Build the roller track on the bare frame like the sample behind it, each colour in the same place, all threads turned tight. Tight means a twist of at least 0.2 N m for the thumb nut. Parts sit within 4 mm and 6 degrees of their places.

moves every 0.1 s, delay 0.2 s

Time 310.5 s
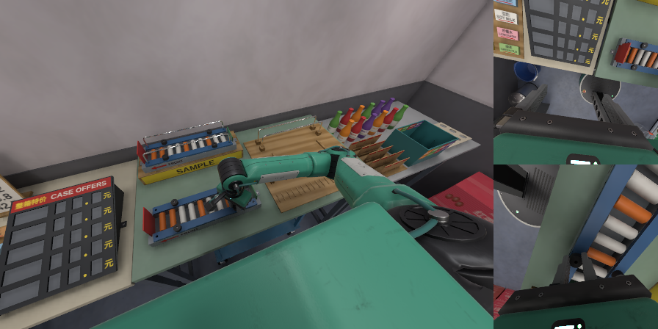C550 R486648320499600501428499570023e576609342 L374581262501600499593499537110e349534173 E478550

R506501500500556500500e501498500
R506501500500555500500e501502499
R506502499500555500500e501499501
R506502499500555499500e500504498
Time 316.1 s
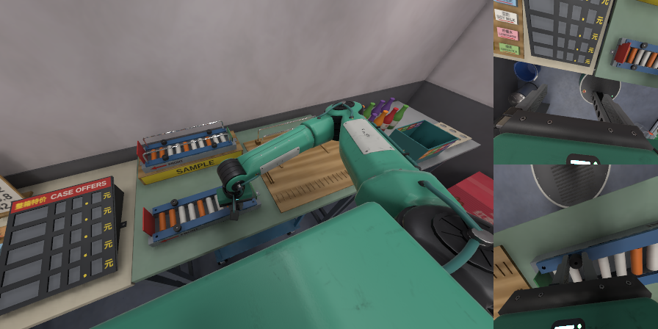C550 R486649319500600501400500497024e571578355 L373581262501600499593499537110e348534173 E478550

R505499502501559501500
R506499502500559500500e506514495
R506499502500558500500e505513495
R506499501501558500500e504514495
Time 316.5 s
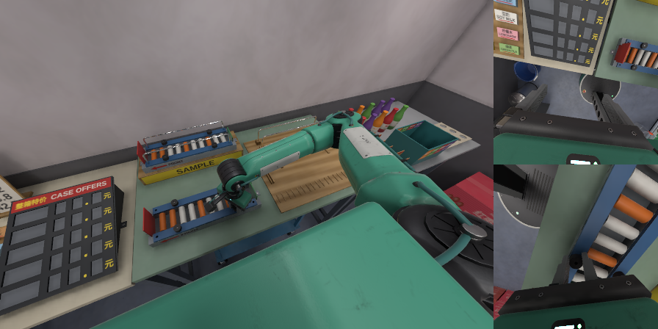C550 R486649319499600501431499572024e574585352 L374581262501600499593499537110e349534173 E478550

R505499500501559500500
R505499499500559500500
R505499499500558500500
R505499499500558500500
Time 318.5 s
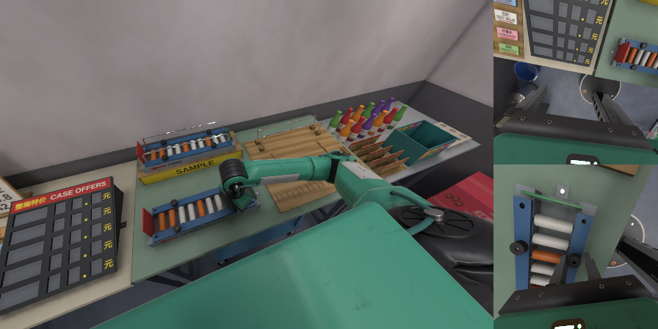C550 R486649320499600501584501445032e576610341 L373580262501600499593500537110e348534173 E478550

R501499499500442500500
R501499499500443500500
R501499500500443500500
R501499500500443500500
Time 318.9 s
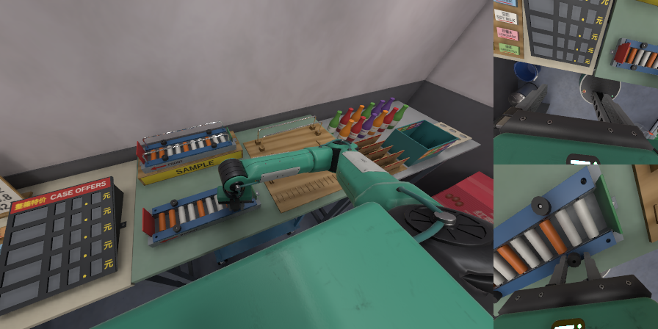C550 R486649320499600501597500526032e576601346 L373581262501600499593500537110e348534173 E478550

R502499500500443499500e498480509
R501499499501442499500
R501499500500442500500
R501499499500443500500
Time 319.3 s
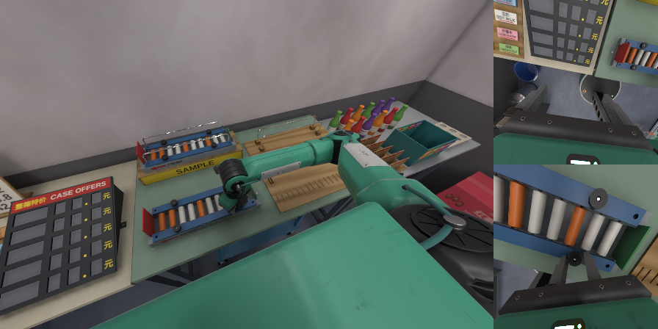C550 R486649320500600501546499589032e574593349 L373581262501600499593500537110e348534173 E478550

R502499500500443500500
R501499499500442499500e495480508
R501499500500443499500
R501499500500443500500
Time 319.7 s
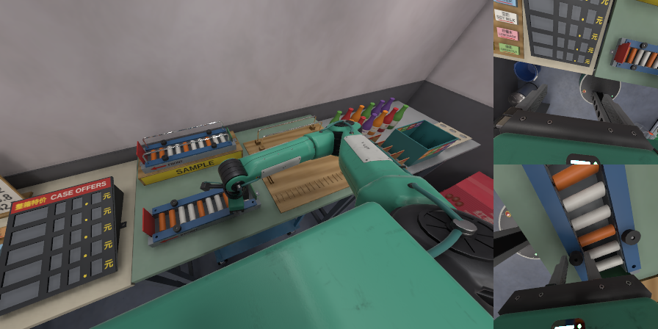C550 R486649320499600501465498594032e573586352 L373581262501600499593500537110e348534173 E478550

R501499499500443500500
R502499499500442499500
R501500499500442499500
R501500499500443499500e495483505
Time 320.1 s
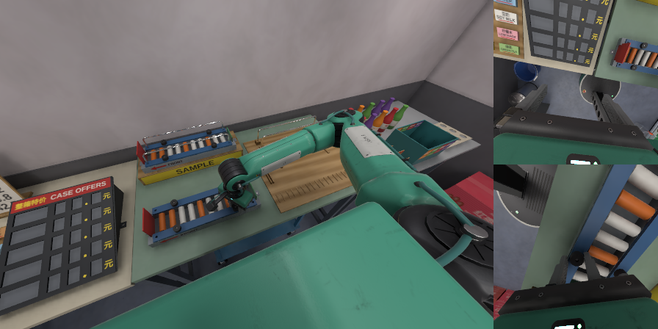C550 R486649320499600501404499527032e572580354 L373580262501600499593500537110e348534173 E478550

R501499499500443500500
R501499500500443500500
R502499500500442499500
R501499500501442499500
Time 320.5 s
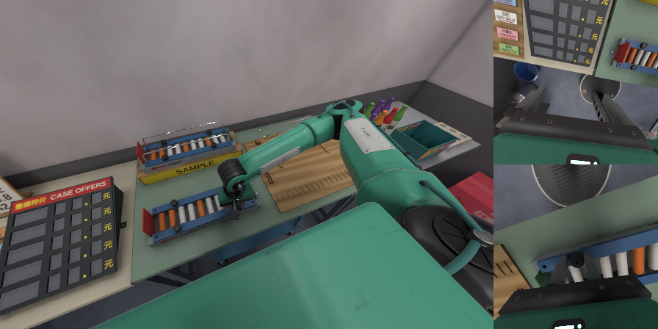C550 R486649320499600501410500456032e570573356 L373580262501600499593500537110e348534173 E478550

R501499499501446500500e494483503
R501499499500466500500
R501499500500487500500
hold
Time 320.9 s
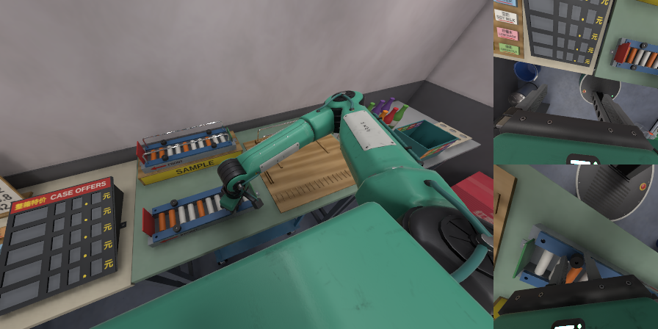C550 R486649320499600502470501405032e568567357 L373581262501600499593500537110e348534173 E478550

hold
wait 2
R502500499
hold
hold
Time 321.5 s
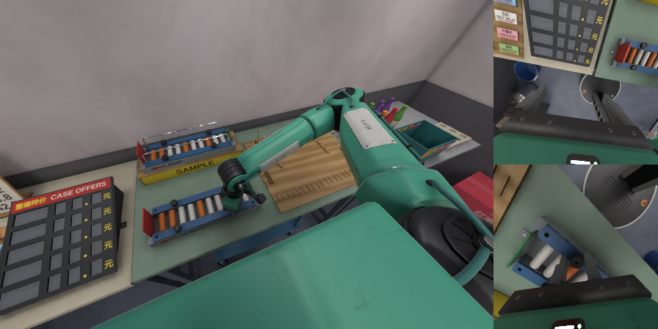C550 R487649320499600502472501404032e567567357 L373581262501600499593500537110e348534173 E478550

hold
R501499500500523500483
R501499500500546500500
R502500500500557501500
R502500502500558501500
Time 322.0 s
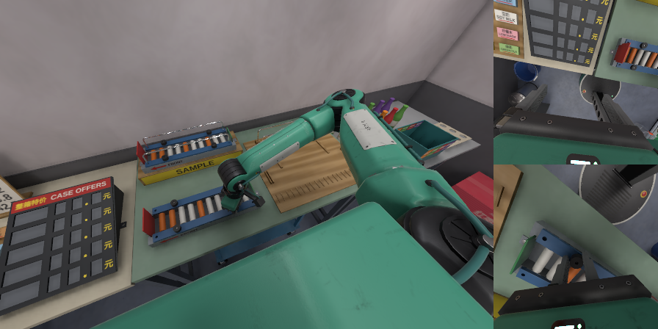C550 R486649320500600501443501418023e568570357 L373581262501600499593499537110e348534173 E478550

R502500502500558501500
R503500503500558501500e506512497
R503500503500559501500
R504500503500559501500
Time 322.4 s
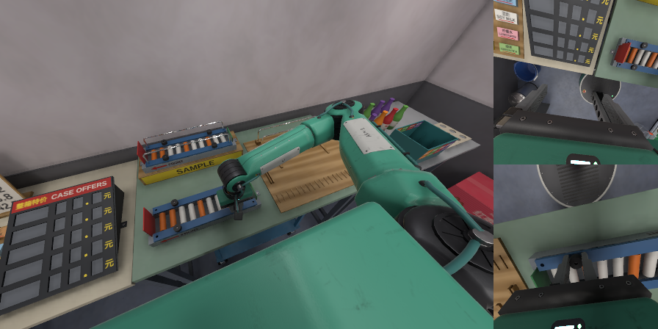C550 R486649319499600501401499486023e571576355 L374581262501600499593499537110e348534173 E478550

R505500503500558501500
R506500503500558501500
R507500503500558500500
R507500502500558500500
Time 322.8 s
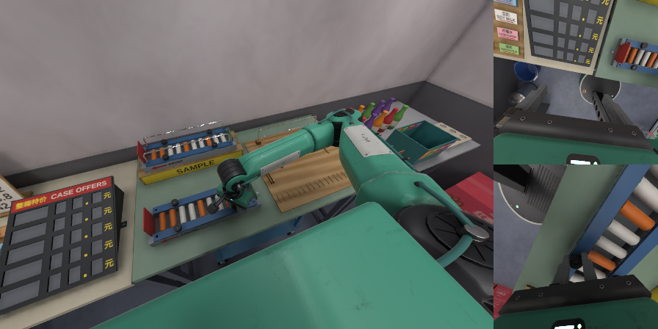C550 R486649319499600501423499564023e573583353 L374580262501600499593499537110e349533173 E478550

R508500502501559499500e505514495
R508500501500559499500e504513495
R508500500500558499500
R509500500500558499500
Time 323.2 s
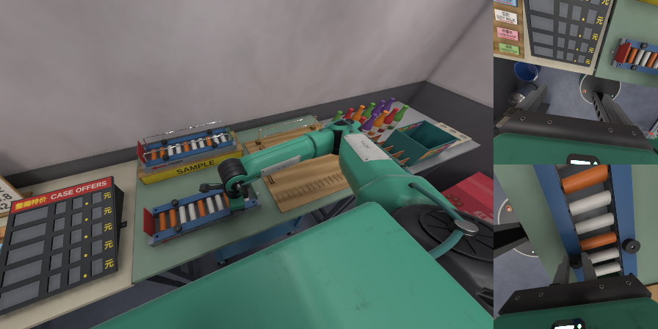C550 R486649320498600501497499600023e575590351 L374581262501600499593499537110e349533173 E478550

R509500499500558499490
R508500498499558499500
R508500497499557499500
R507500497499558500500
